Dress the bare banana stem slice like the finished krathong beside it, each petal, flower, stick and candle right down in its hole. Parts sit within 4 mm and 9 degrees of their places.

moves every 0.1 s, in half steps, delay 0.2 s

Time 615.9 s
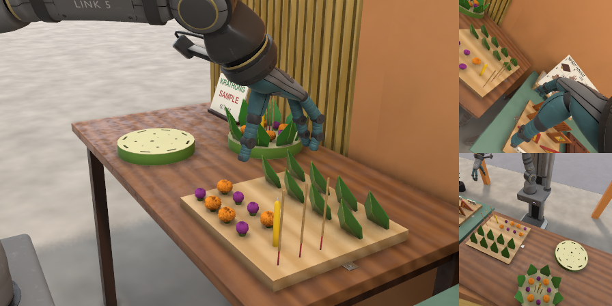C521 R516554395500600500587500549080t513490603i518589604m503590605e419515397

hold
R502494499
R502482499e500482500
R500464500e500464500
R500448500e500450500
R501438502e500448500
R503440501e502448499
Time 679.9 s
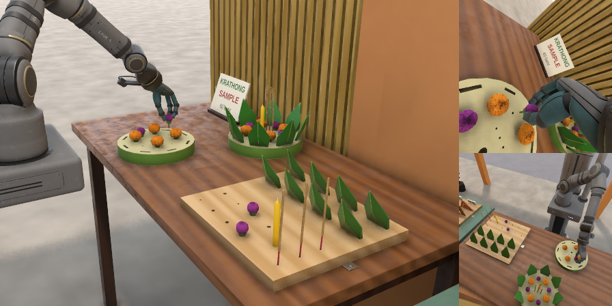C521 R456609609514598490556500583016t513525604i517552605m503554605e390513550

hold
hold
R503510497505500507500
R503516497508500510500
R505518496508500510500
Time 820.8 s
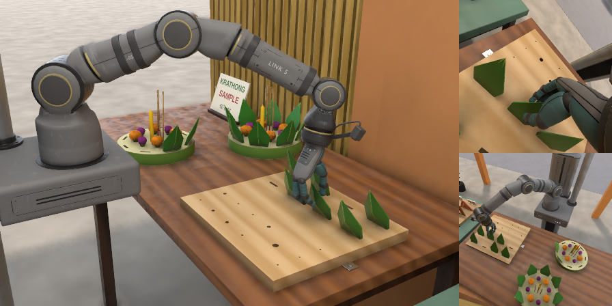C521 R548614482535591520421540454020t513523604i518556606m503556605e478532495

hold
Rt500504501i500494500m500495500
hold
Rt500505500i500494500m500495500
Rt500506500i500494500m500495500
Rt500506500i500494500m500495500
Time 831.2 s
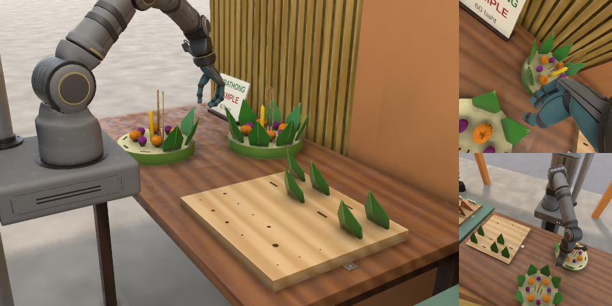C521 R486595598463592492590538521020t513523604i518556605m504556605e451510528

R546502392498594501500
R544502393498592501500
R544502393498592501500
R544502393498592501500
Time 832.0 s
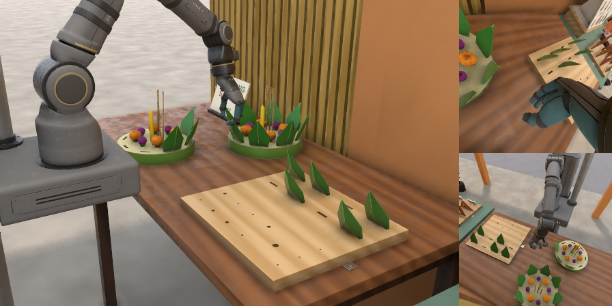C521 R501595564474592529562540432020t513523604i518556605m504556605e447502517

R543502395501594502500
R542502398500594500500
R542502398498592501500
R542502398498592501500
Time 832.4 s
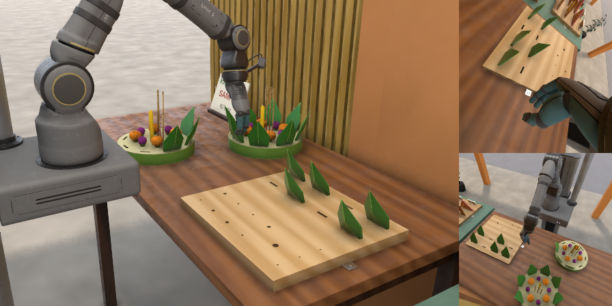C521 R510596543496591540509541409020t513523604i518556605m504556605e449502513

R542502398500592500500e531514476
R545502396500592500500
R549504388500590500500
R550508388500578500500
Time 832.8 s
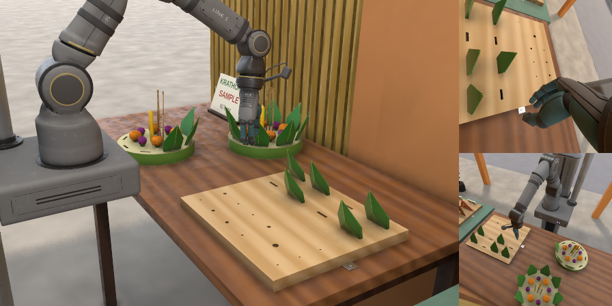C521 R518596525518592536459540418020t513523604i518556605m504556605e453504511

R553516393500560500500
R551532416500538500500
R546552450
R538564482499506498500
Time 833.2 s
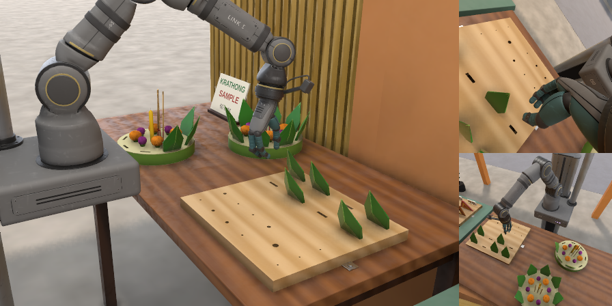C521 R525597508532592525427540445020t513523604i518556605m504556605e460508506

R530564505
R524554510
R517542510
R511528506
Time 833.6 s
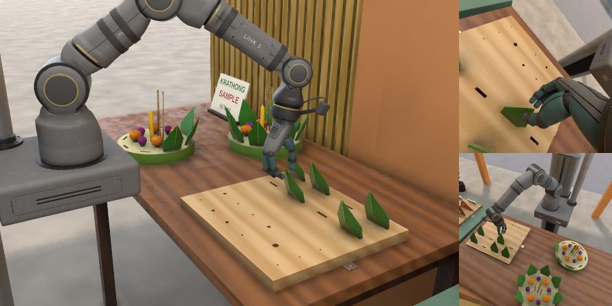C521 R533606499534592521421540454020t513523604i518556605m504556605e468517505

hold
hold
R500500500
hold
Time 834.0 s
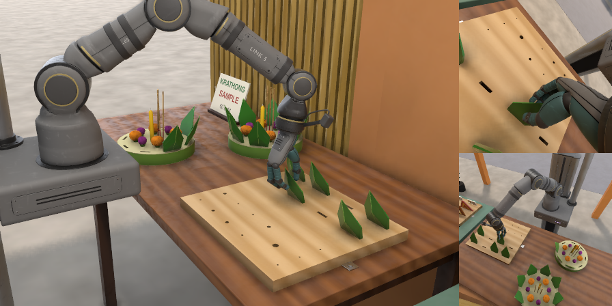C521 R536613501535591520421540454020t513523604i518556605m504556605e471521506

hold
hold
hold
R498500501
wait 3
Rt500503500i500498500m500498500
Rt500505500i500496500m500496500
Ri500496500m500496500
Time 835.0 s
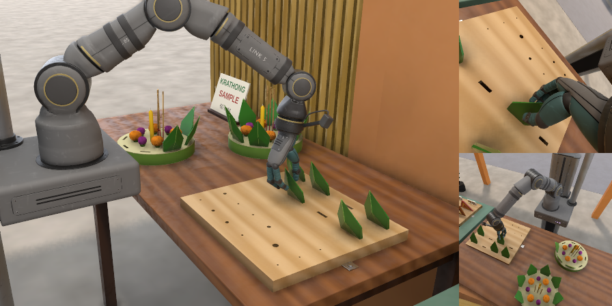C521 R536614501535591520421541454020t513523604i518556605m504556605e471521506

Rt500505500i500496500m500496500
Rt500504500i500495500m500496500
Rt500504500m500496500
Rt500505500i500495500m500496500
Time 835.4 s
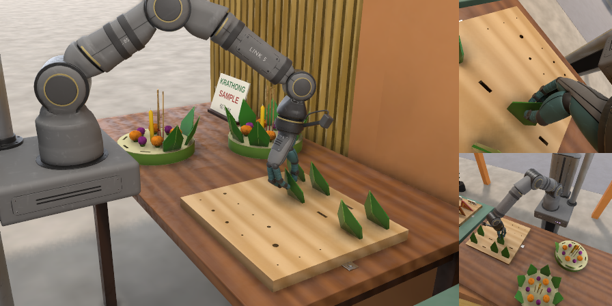C521 R536614501535591520421541454010t513529605i518551605m504551605e471521506

Rt500499500i500495500m500495500
Ri500497500m500497500
Rt500506498i500498499m500500499
Rt501513496i499497498m500500499
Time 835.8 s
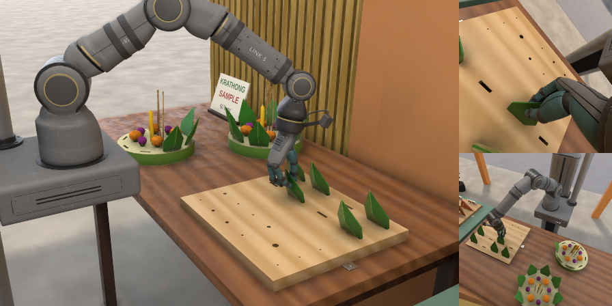C521 R536614501535591520421541454005t513529605i518547606m504547606e471521506

hold
R500496500t501510497i499495498m500498499
R500478500
R499456503m500497499
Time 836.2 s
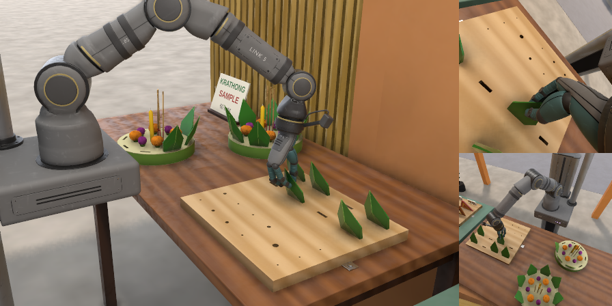C521 R536614501535591520421541454003t513531604i517547605m504548605e471521506

R494434511500498500500
R482426525500492500500
R462430555501474502500
R443444580501456502500
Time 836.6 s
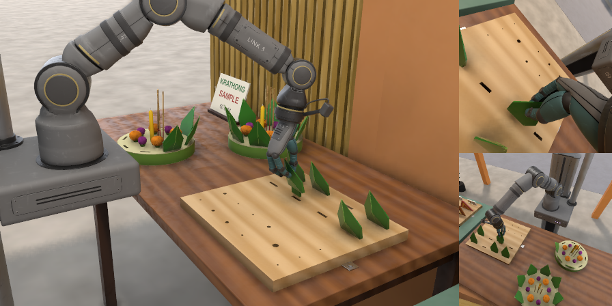C521 R536608501535591520421541453003t513532604i517547605m504548605e469518506

R433464598502434504500
R433478600502418504500e446458512
R439486593502410504500
R441488588502408504500
